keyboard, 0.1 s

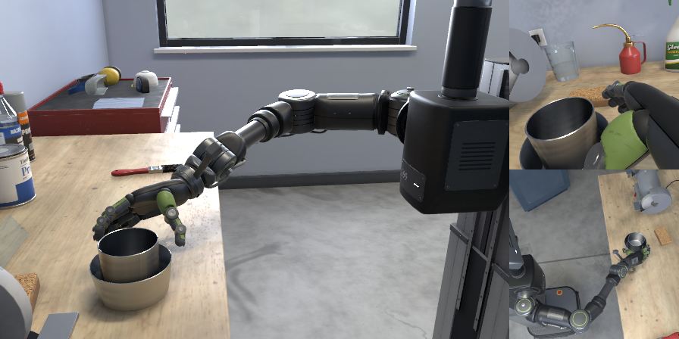R -189 366 655, -3 57 -82, -99 -11 -4, 83, tips 16 -16 107, 25 116 100, 7 117 105, -12 117 101, -31 105 85. Camera 435, 0 35 94, 100 0 0

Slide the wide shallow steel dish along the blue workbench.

> f5 s6 l1
